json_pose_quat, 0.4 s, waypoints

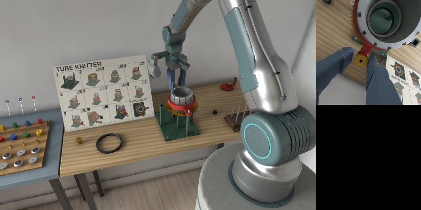R 539 234 152, -1 0 -100, -51 86 0, 33. Base. Camera -370 258 727, 80 4 -60, 4 -100 -3
{"arm": {"position": [0.539, 0.234, 0.152], "rotation": [0.004, 0.265, -0.964, -0.001], "gripper": 0.033}, "base": [0.000, 0.000, 0.000]}

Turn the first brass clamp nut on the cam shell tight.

{"arm": {"position": [0.533, 0.224, 0.152], "rotation": [0.001, 0.672, -0.740, -0.002]}, "base": [0.000, 0.001, 0.000]}
